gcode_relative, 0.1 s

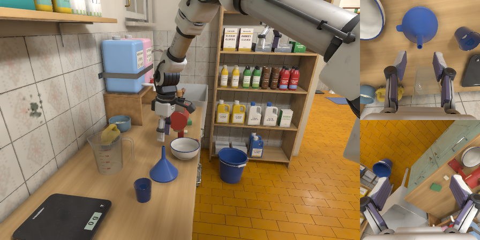R 563 -249 463, 0 0 -100, 0 100 0, 96. L 633 234 177, 6 4 -100, -57 82 0, 46. Camera 51 615 537, 72 -57 -40, -61 -79 1

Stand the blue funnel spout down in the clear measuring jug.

T2 G91 G1 X0.5 Y0.4 Z-5.6 A0.0 B0.0 C0.0 S39.8
